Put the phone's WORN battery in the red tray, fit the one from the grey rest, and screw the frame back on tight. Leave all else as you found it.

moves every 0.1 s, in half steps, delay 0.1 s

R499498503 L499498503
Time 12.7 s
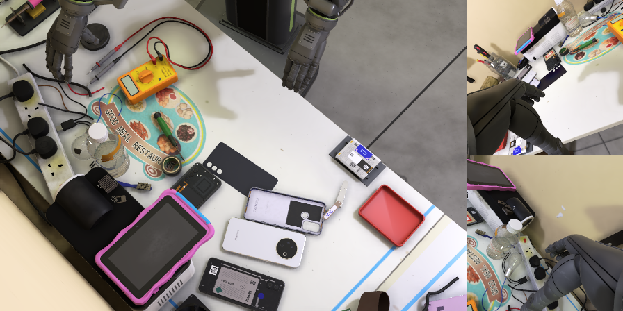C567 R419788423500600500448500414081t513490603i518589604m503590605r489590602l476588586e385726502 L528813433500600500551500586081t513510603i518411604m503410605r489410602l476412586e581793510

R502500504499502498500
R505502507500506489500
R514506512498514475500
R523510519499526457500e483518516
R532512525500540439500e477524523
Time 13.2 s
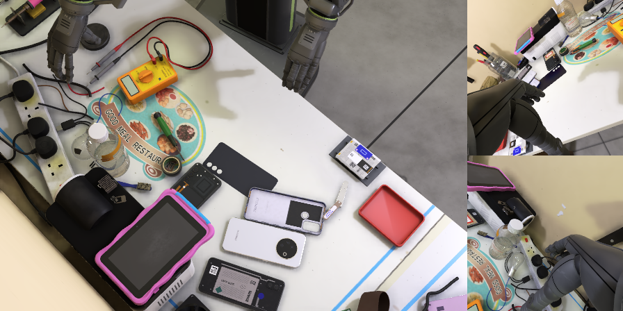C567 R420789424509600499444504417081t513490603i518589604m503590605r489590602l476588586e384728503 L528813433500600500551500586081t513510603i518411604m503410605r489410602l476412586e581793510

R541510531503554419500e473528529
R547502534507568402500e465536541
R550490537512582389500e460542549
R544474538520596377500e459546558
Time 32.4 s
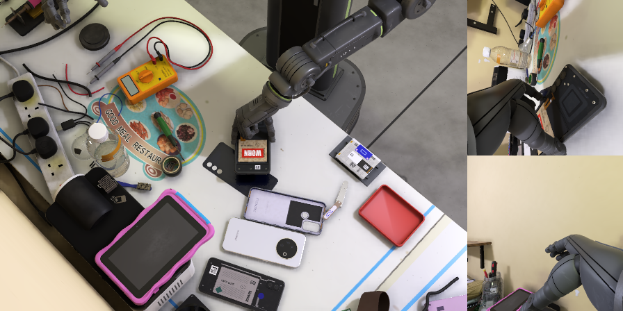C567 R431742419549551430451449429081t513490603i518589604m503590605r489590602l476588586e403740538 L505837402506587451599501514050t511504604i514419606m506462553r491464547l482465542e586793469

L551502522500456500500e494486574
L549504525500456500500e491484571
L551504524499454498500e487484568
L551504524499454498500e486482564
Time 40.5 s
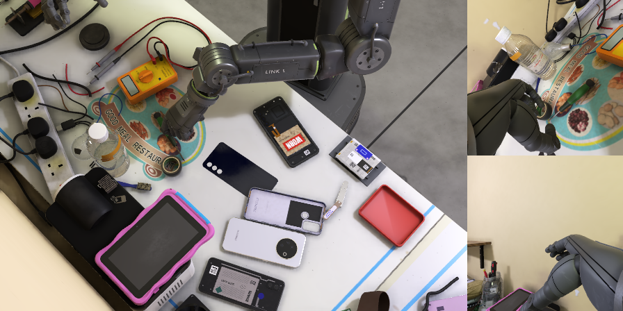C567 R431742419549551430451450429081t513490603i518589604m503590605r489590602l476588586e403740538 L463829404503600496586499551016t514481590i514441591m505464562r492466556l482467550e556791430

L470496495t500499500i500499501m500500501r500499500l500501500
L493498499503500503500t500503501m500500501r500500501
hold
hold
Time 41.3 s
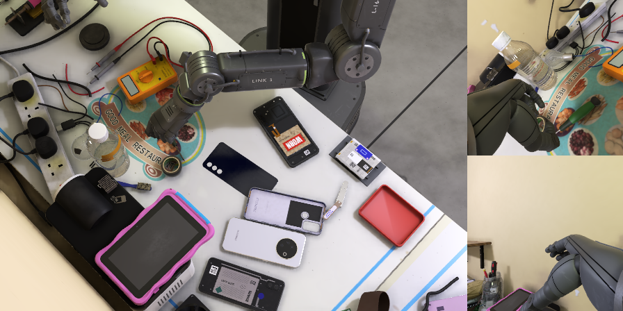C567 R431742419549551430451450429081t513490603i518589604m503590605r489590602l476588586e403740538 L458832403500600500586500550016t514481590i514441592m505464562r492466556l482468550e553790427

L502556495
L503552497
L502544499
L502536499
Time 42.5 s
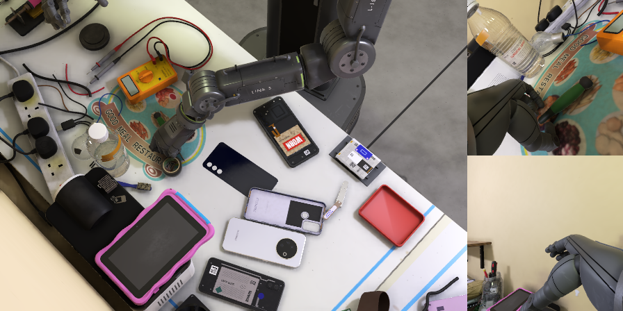C567 R432742419549551430451449429081t513490603i518589604m503590605r489590602l476588586e403740538 L458847402500600500586500551016t514481590i514441590m505464562r492466556l482468550e551791430

L503508501i499498501
Li499498502
Lt500501501
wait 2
L505502502i499497503
L505498502t501498501i500501502
Lt500496501i500504502
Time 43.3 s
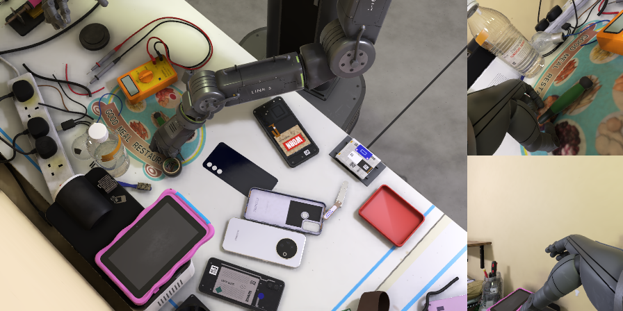C567 R431742419549551430451449429081t513490603i518589604m503590605r489590602l476588586e403740538 L458847402500600500586500551016t514481590i514441591m505464562r492466556l482468550e551791430

Lt500495500i500504501
Lt500496500i500505500
Li501505500
L503500501i501505500
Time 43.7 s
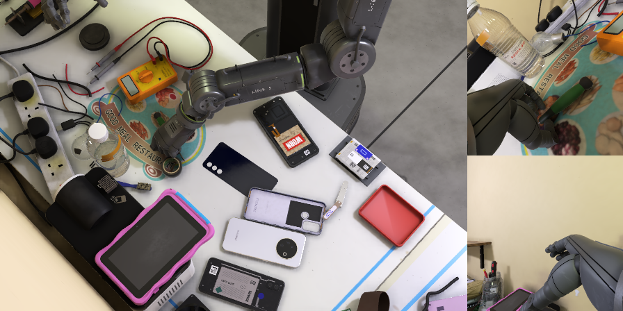C567 R431742419549551430451450429081t513490603i518589604m503590605r489590602l476588586e403740538 L458846402500600500586500551009t514476591i515446591m505464562r492466556l482468550e551791430

Lt500498499i500505500
Lt500497500i500505501
Lt500497500i500505500
Lt500497500i500505500
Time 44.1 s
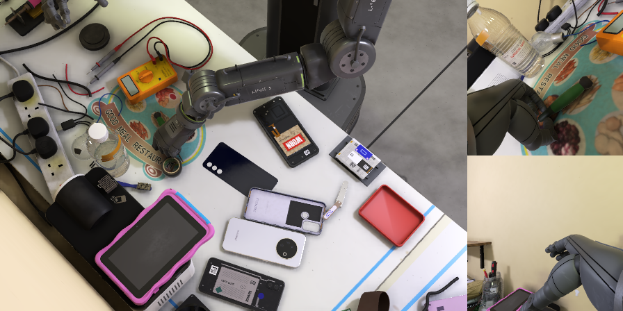C567 R431742419549551430451450429081t513490603i518589604m503590605r489590602l476588586e403740538 L458846402500600500586500551003t514474591i515452592m505464562r492466556l482468550e551791430

Lt500499499i500501499r500500499
Lt501497498i501503498m500500498r500500498l501499498
Lm500500497r500500497
Lt501495498i501505498l501500498
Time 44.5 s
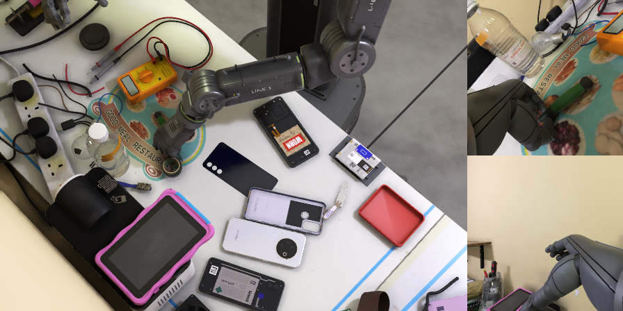C567 R431742419549551430451450429081t513490603i518589604m503590605r489590602l476588586e403740538 L458846402500600500586500551002t515473590i516453591m505464561r492466554l482467549e551791430

Lm500500497r500500498l500500498
Li500504499r500500498l500500498
Lm500500497r500500498l500500498
hold
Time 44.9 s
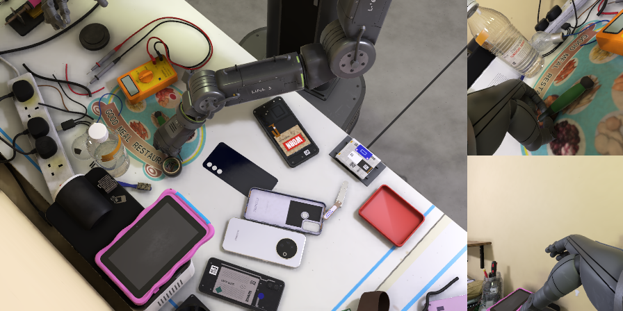C567 R431742419549551430451449429081t513490603i518589604m503590605r489590602l476588586e403740538 L458846402500600500586500551002t515473590i516454591m505464558r492466552l482467546e551791430

Lm500500498r500499498l500499498
hold
hold
L503496501t500493497i501506497m500499499r500499499
L503488501t501489495i502509495l500499499
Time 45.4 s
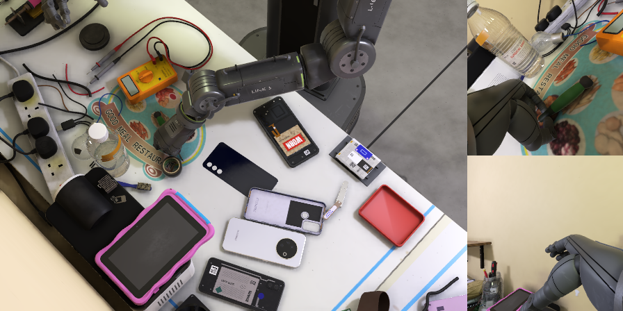C567 R431742419549551430451449429081t513490603i518589604m503590605r489590602l476588586e403740538 L458846402500600500586500551002t515473590i516454591m505464555r492466549l482466544e551791430

L503476501m500499498r500499499
L502464499t502489495i502509495r500499498
L502454499
L502446499
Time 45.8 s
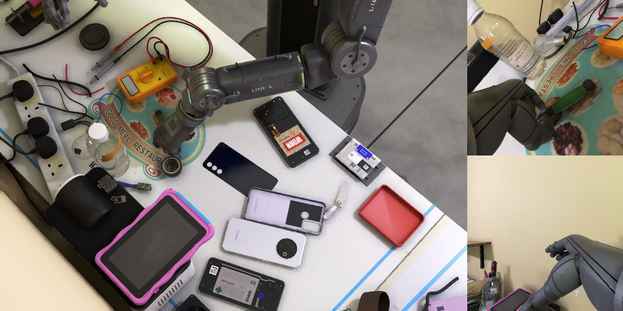C567 R431742419549551430451449429081t513490603i518589604m503590605r489590602l476588586e403740538 L458842402500600500586500551001t514472590i516455591m505462553r492464548l482465543e552790429

L503442501
L503444501
L503460501
hold
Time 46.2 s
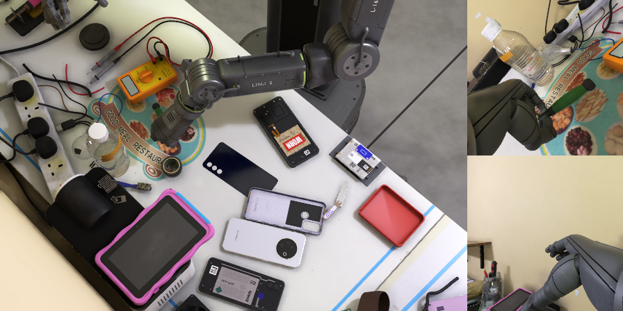C567 R431742419549551430451449429081t513490603i518589604m503590605r489590602l476588586e403740538 L458833402500600500586500551001t515472590i516455591m505462553r492464547l482465543e553790427

hold
hold
hold
Rt504502501i500502499
Rt528520501i501511495m500507499r500503499
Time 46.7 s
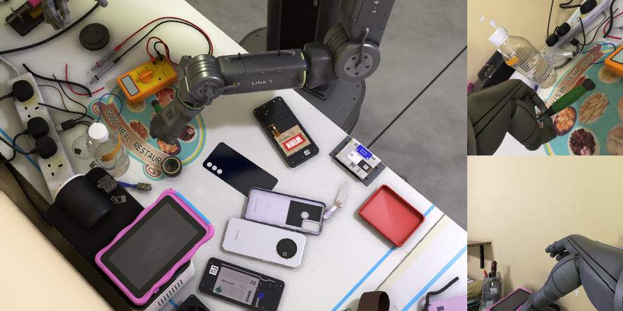C567 R431742419549551430451450429081t514490603i518589604m503590605r489590602l476588586e403740538 L458832402500600500586500551001t515472590i516455591m505462553r492464547l482465543e553790427

Rt548546491i503519490m500517496r499510496l498503498
Rt544567474i504527480m500532486r497520490l495508494
Rt512573461m500529483r497522487l492514488
Rt487555468m500515490l492513488
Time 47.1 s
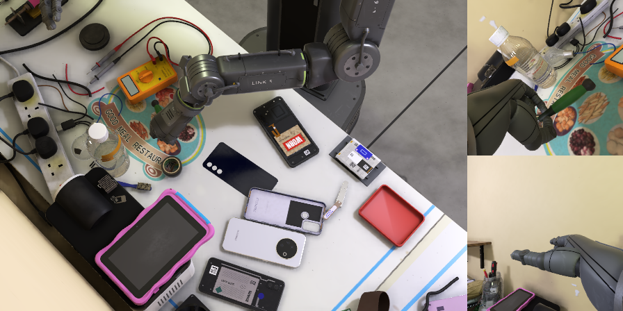C567 R431742419549551430451450429048t567557581i521614589m503621593r487610593l472595581e403740538 L458832402500600500586500551001t515472590i516455591m505462553r492464547l482465543e553790427

Rm500507493r499508493
Rt492509495m500503497l498503496
Rt496502500i500488506m501494504r500499501
Rt501498502i499468509m501472513r501484509l501492506
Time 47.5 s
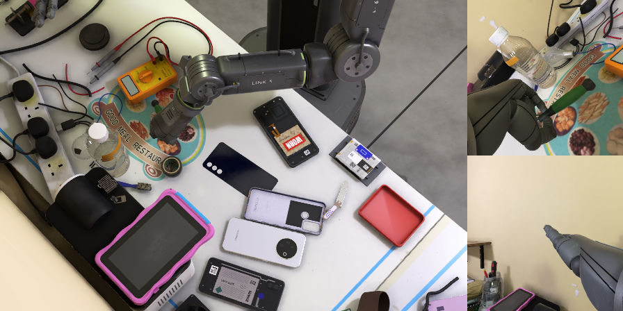C567 R431742419549551430451450429022t551585564i522614589m503625589r486617587l467602573e403740538 L458832402500600500586500551001t515472590i516455591m505462553r492464547l482465543e553790427

Rt501497502i498458503m501455509r502464509l503476510
Rt502497502i498469495m500459500r502456500l505464504
Rt503497502m500475495r501468493l505466495
Ri500494496m500490497r501485493
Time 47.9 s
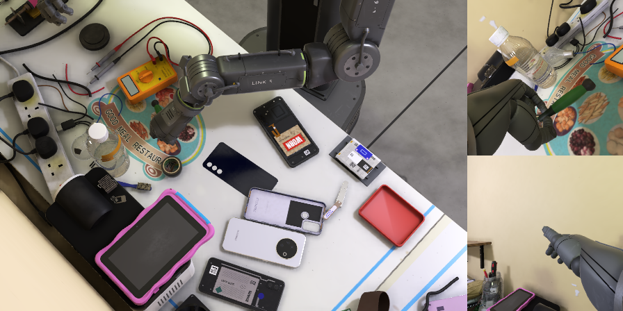C567 R431742419549551430451450429000t552582566i519571590m504576596r488570592l473565581e403740538 L458832402500600500586500551001t515472590i516455591m505462553r492464547l482465543e553790427

Rm500495497
Rm500497498l500498498
R514502492500496489500l500499499 L503474501505498507500
R537510474498490470500 L505434502514494518500e519496488
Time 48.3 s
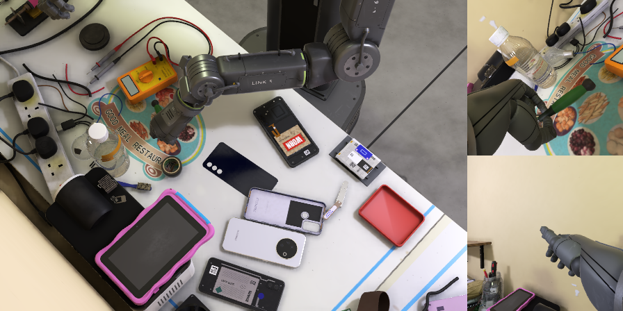C567 R432742419550550430451450429000t554581567i520568589m504571593r489566589l473558577e403740538 L458831402500600501586500551001t515472590i516455591m505462553r492464547l482465543e553790427

R557516459498484453500 L510398502522490526500
R568518450498482444500 L512380502526486530500
R571520446499482442500 L512374504527486532500
R572520448499480440500 L511372506529486533500
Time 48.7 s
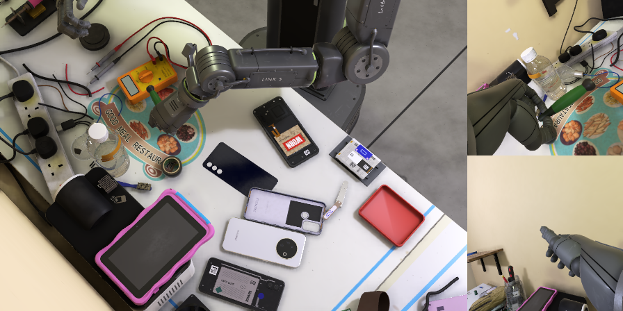C567 R442744411570531435445465424000t554581567i520568589m504571593r489566589l473558576e405753527 L459812403483598514581507558001t515472590i516455591m505462553r492464547l482465543e557789425

R569526452498482442500 L511388506530486535500
R565538453499482446500 L511418506533484538500
R560554457499484451500 L513450505535482542500
R557568461498486455500 L514468507537482543500
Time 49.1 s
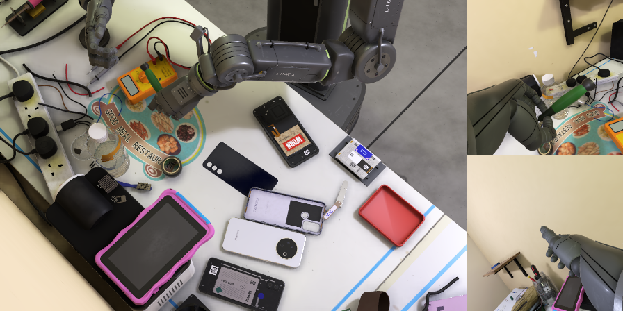C567 R454750402583505444445483418000t554581567i520568589m504571593r489566589l473558576e410765517 L460796404460587529574512567001t515472590i516455591m505462553r492464547l482465543e561791428

R546562470499490466500 L515476509538482545500
R528540484500494480500 L513480510536482545500
L512480508536480545500
L510482509536480545500e529512553
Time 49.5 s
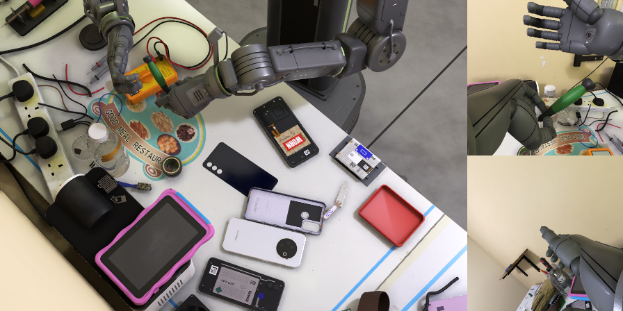C567 R459758398585491448447491415000t554581567i520568589m504571593r489566589l473558576e414769512 L461791406436565540562514577001t515472590i516455591m505462553r492464547l482465543e567794438

L511482511538480545500e536506539
L511482511537482543500t501489494i501509496m500500499l500500499e534504535
L511482511537482543500e527506543
L511482511536482545500
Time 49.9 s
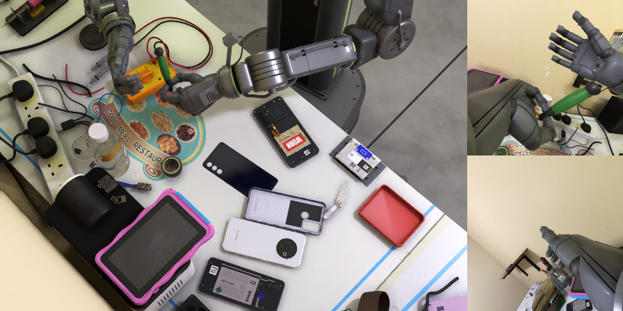C567 R459758398585491448447491415000t554581567i520568589m504571593r489566589l473558576e414769512 L462787408418537544550510586000t513471590i522456591m505462553r492464547l482465543e572795445

L509482511536480545500e519504544
L509482511538480545500t505489495i496508495e522500532
L506486510531484537500e519498520
L505492507e510498509
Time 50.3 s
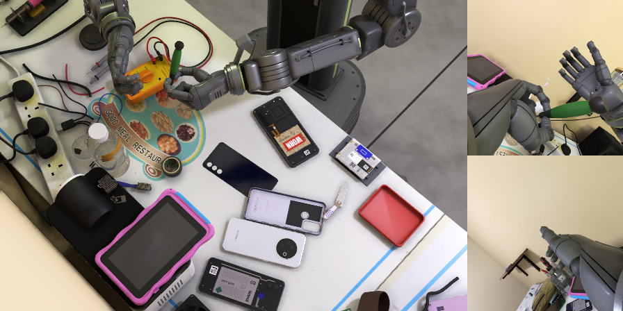C567 R459757399585491448447491415000t554581567i520568589m504571593r489566589l473558576e414769512 L463783409408505538538501592000t513471590i516455592m505462552r492464547l482465542e576796451

L503496503508496510500e503500503
hold
hold
hold
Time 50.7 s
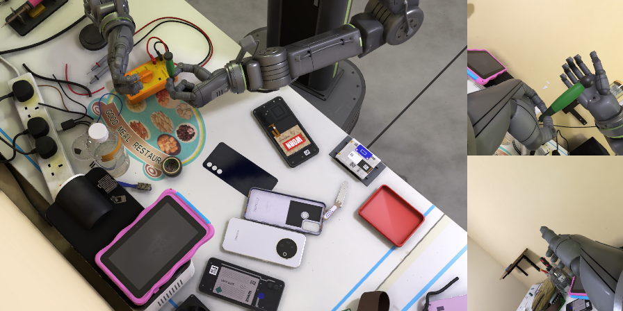C567 R459758398585491448447491416000t554581567i520568589m504571593r489566589l473558576e414769512 L463783409407499537537499593000t515472590i516455592m505462552r492464547l482465542e576796452

R521506504
R538512508
R552516511
R556516514
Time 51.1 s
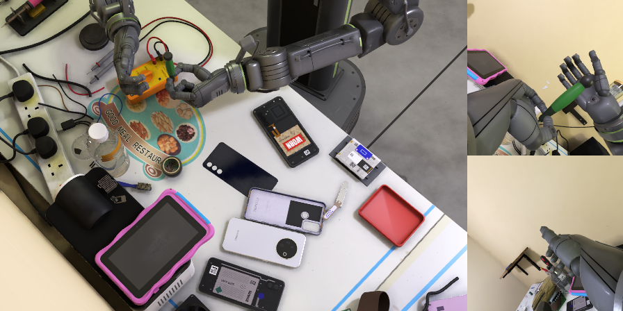C567 R464759399585491448447491415000t554581567i520568589m504571593r489566589l473558576e418774512 L463783409407500537537500593000t515472590i516455592m505462552r492464547l481465542e576796452

R552516515
R545516518
R535516520
R526516521
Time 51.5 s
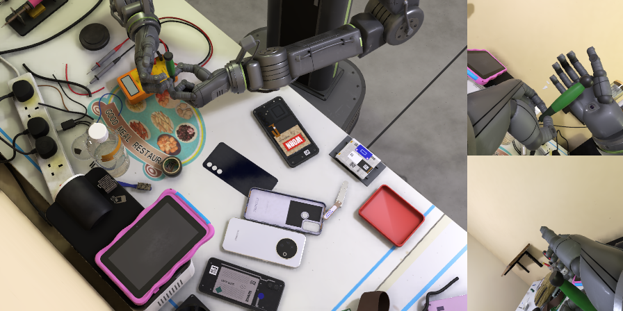C567 R472762402585492448447491416000t554581567i520568589m504571593r489566589l473558576e426781514 L463783409407500537537500593000t515472590i516455592m505462552r492464547l482465542e576796452

R525514522
R522514521
R517512519
R511508515
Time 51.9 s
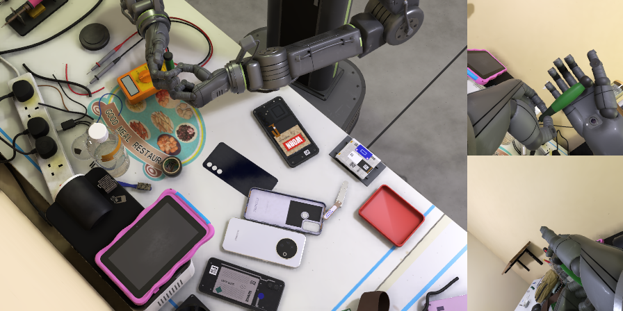C567 R475765405585492448447491416000t554581567i520568589m504571593r489566589l473558576e429783518 L463783409407500537537500593000t515472590i516455592m505462552r492464547l482465542e576796452

hold
R502502506
hold
hold
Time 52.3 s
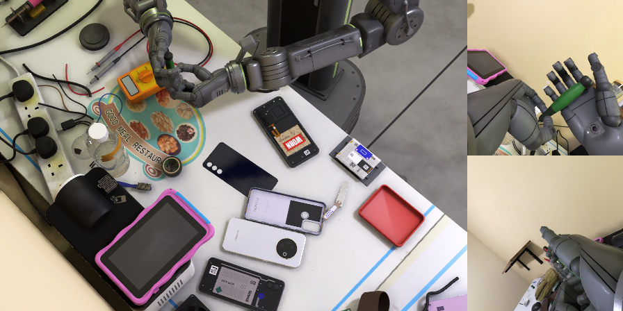C567 R476766406585492448447491416000t554581567i520568589m504571593r489566589l473558576e429783519 L463783409407500537537500593000t515472590i516455592m505462552r492464547l482465542e576796452

hold
Ri500493497m500493497r500493497l501495497
Ri499489494m500488494r500488494l501491494
Ri499490494m500488493r500489493l501491494
Ri500491493m500490492r501491492l501492494
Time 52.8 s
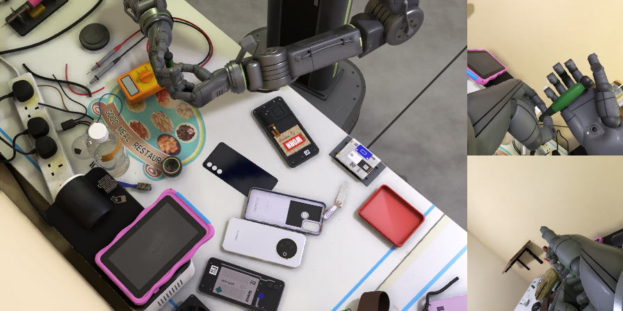C567 R476766406585492448447491416000t554581567i519560584m504562589r489557584l474551572e429783519 L463783409407500537537500593000t515472590i516455592m505462552r492464547l481465542e576796452

Ri500492492m500491491r501492491l501494493
Ri500493492m500492491r500493491l501495493
Ri500494492m500493491r500494491l500496492
Ri500495491m500494490r500495491l500497492
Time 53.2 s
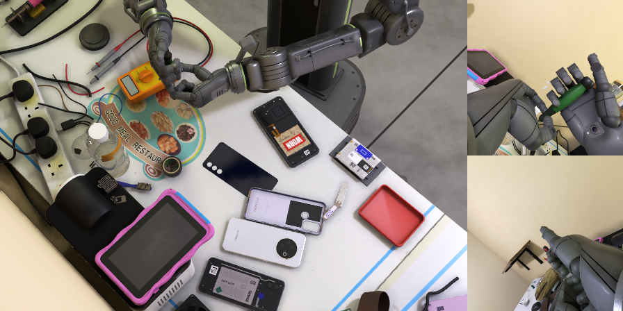C567 R476766406585492448447491415000t554581567i519550574m504550577r490547573l476543563e429783519 L463783409407500537537500593000t515472590i516455592m505462552r492464547l481465542e576796452

Ri500495491m500494490r500495490l500500501
Ri500495491m500495490r500495490l500501503
Ri500495491m500495490r500495490
Ri500501500m500501500r500500501l500500499
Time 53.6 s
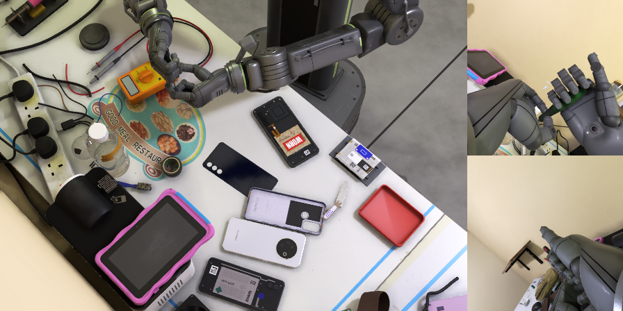C567 R476766406585491448447491415000t554581567i519543562m504543564r490540560l475542562e429783519 L463783409407500537537500593000t515472591i516455592m505462552r492464547l482465542e576796452

Ri500500499m500500499r500500499
Ri500500499m500500499r500500499
Ri500500498m500500498r500500498l500499498
Ri500500497m500500497r500500498
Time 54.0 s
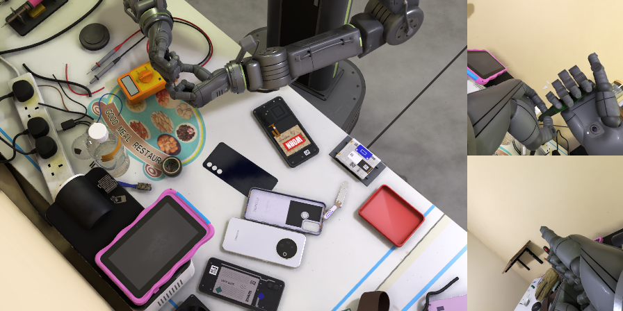C567 R476766406585491448447491415000t554580567i519542561m504542562r490539559l475542561e429783519 L463783409407500537537500593000t515472591i516455592m505462552r492464547l482465542e576796452

Rm500500497r500500498l500499498
Ri500500497m500500496r500500497
Ri500500497m500500496r500500497l500499498
Ri500500497r500500497
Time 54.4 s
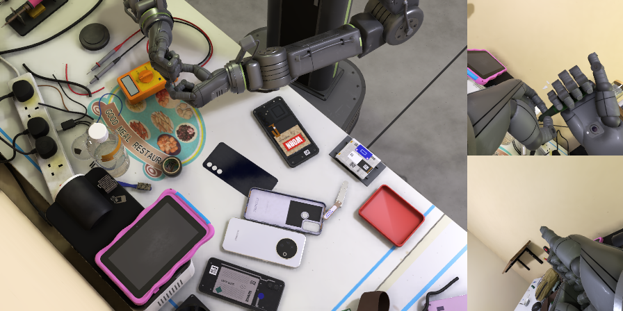C567 R476766406585491448447491415000t554580567i519542558m504542559r490539556l475541559e429783519 L463783409407500537537500593000t515472591i516455592m505462552r492464547l482465542e576796452

Ri500500497m500500496r500500497
Ri500500497r500500497l500499498
Ri500500497m500500496r500500497
Ri500500497r500500497
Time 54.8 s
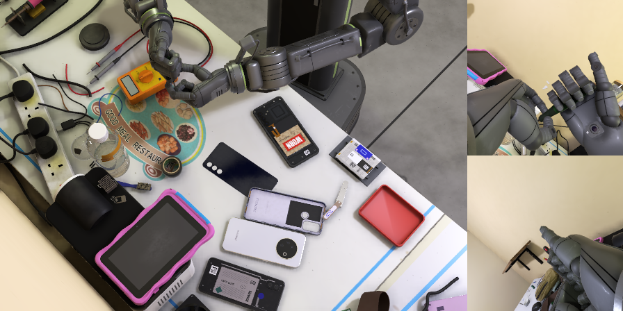C567 R476766406585491448447491415000t555580567i519541556m504541557r490538554l475540558e429783519 L463783409407500537537500593001t515472591i516455592m505462552r492464547l481465542e576796452

R501498502500500500500m500500496r500500497l500500498
Ri500500497 Lt501494497i501505497
Rr500501497 Lt500500499i500500501
Ri501500497m500501496l500500498 Lt500501499i500499500
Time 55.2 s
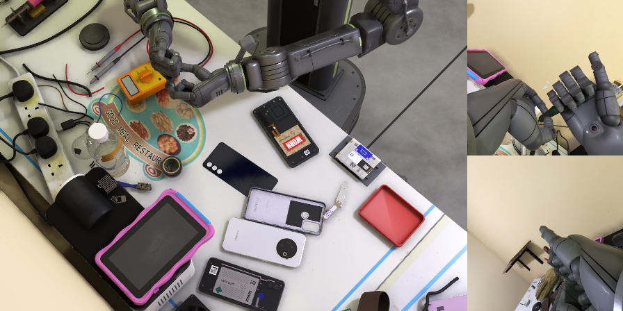C567 R476766406585491448447491415000t555580567i519540555m504539555r490537551l475540556e429783519 L463783409407500537537500593002t515473592i516455592m505462552r492464547l482465542e576796452

Rr500501497 Lt500501500i500498500
Ri500500497m500501496 Lt501501499i500498499
Rm500501496r500501497 Lt500502500i499497500
Ri500501497m500501496l500500498 Lt500507500i499490500m500501504r500500502l501501502
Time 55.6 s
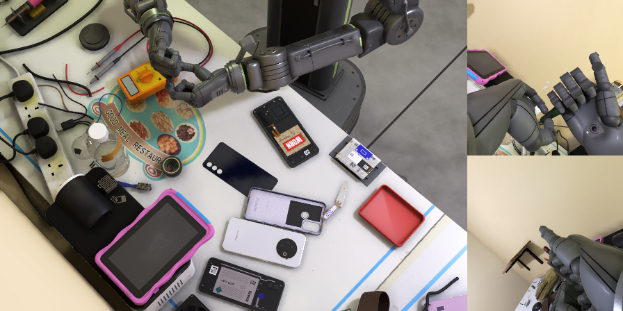C567 R476766406585491448447491415000t556580567i519539554m504539553r490537549l475539555e429783519 L463783409407500537537500593005t515475591i516453592m505462552r492464547l481465542e576796452

Ri500501497m500501496 Lt499511499i499487500m500501505r500501503l501502504
Rr499501497 Lt499507499m500500505r500502506l500501503
Ri500501497m500501496 Lt499501499m500500505l500501505
Rl500500499 Lt500498500i499498500m500500505r500500503
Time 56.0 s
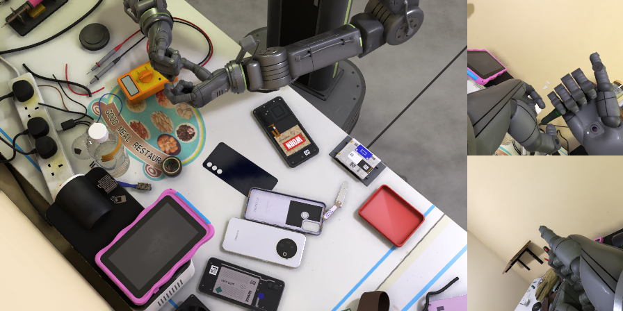C567 R476766406585491448447491415000t556579567i519539553m504538552r490536547l476539554e429783519 L463783409407500537537500593020t514485590i514440592m505463558r492466552l482467546e576796452

Rr500501498 Lt500498500r500500502
Ri501501497m500501496r500501498l500500499
Rr500501498 Lm500500501r500500502l500500501
Rr500501498l500500499
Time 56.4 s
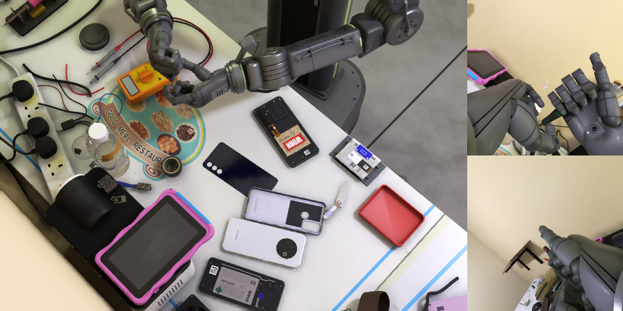C567 R476766406585491448447491415000t556579567i519538552m504537550r489536545l476538553e429783519 L463783409407500537537500593019t514482590i514439592m505463562r492466554l482467549e576796452

Ri500501497m500501496r500501498
Rr500501498l500500499
Ri500501497r500501498
Rm500502497l500500499 L505500502
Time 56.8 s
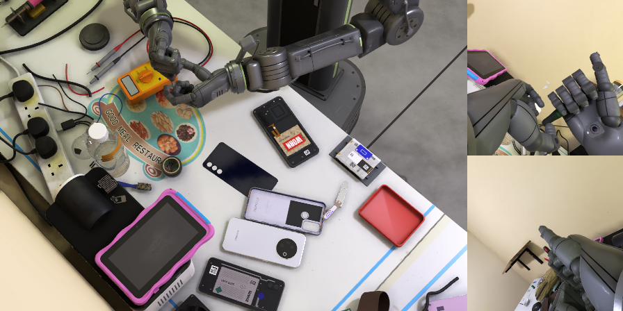C567 R476766406585491448447491415000t557579567i519538551m504536547r490535545l476538553e429783519 L463783409407500537537500593018t514482590i514439592m505463562r492466556l482467550e576796452

Rm500502497r500501498 L509500501
Ri500501497l500500499 L514502498
Rr500501498 L516502496
Rr500501498l500500499 L523500493
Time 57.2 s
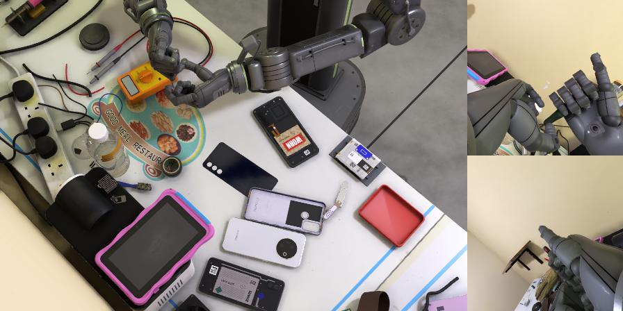C567 R476766406585491448447491415000t557579567i519537551m504536545r490535544l476537552e429783519 L464783409407500537537500593018t514482590i514439592m505463562r492466556l482467550e578795451

Ri500501497m500502499 L532496489
Rr500501498l500500499 L544494486
L551492483
Rr500501498l500500499 L555492481
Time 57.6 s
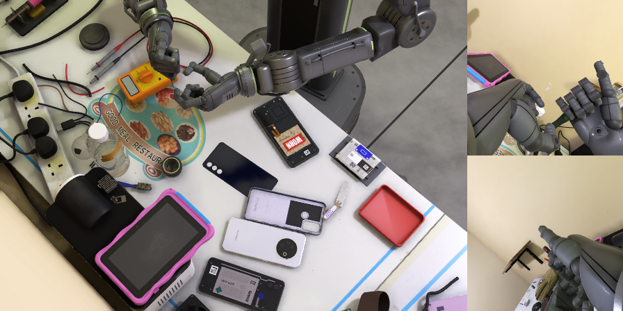C567 R476766406585491448447491415000t557579567i519537551m504536545r490535543l476537551e429783519 L470783407407500537537499593018t514482590i514439592m505463562r492466556l482467550e585793447

L555492481
Rr500501498l500500499 L545494483
L527496491
Rl500500498 L512496497
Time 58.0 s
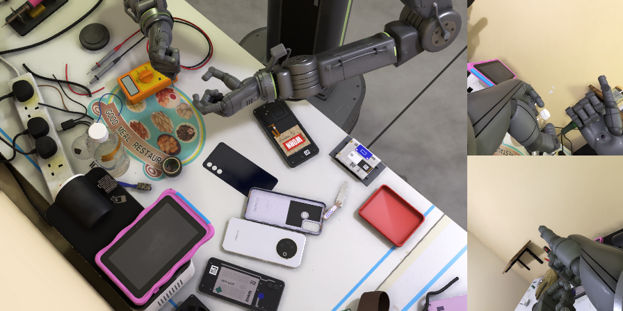C567 R476766406585491448447491415000t557579567i519537551m504536545r490535543l476536551e429783519 L479782403407500537537500593018t514482590i514439592m505463562r492466556l482467550e595788442

Rr500501498
hold
hold
Ri500501497r500501498
